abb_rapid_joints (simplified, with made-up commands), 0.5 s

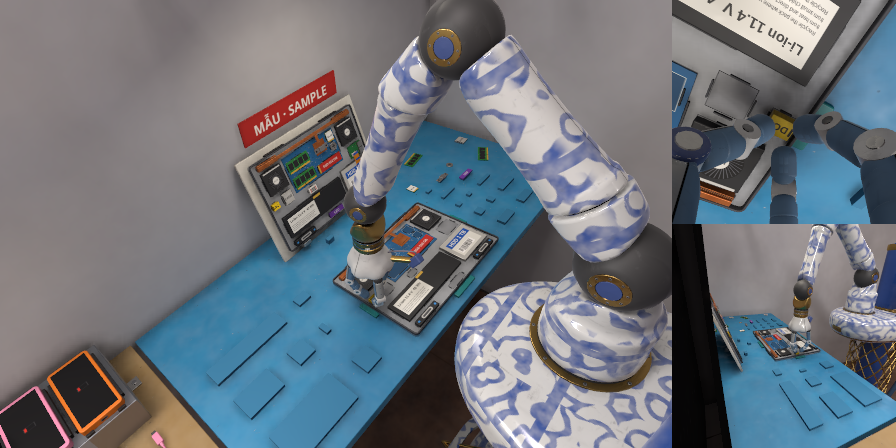R joints 0 39 7 121 -13 20 -71, 442 43 35, 0 0 -100, 1 100 0, 15, tips 0 -16 146, 13 8 146, -14 8 146. Torso joints 579. Base. Camera 40 474 775, 56 -49 -67, -73 -67 -12
MoveAbsJ [-0.1,39.0,7.3,121.5,-13.3,19.9,-71.2], v10, fine, tool0;
g_MoveTo 15.2;
Set_thumb [0.0,-15.6,146.5];
Set_index [13.3,8.0,146.4];
Set_middle [-13.6,7.7,146.4];
Set_torso [579.2];
Set_base [0.0,0.0,0.0];

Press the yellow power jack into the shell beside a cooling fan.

MoveAbsJ [-0.3,39.4,7.2,121.3,-13.3,19.8,-71.1], v10, fine, tool0;
g_MoveTo 0.5;
Set_thumb [0.0,-5.9,146.5];
Set_index [5.8,3.7,146.5];
Set_middle [-6.1,3.0,146.5];
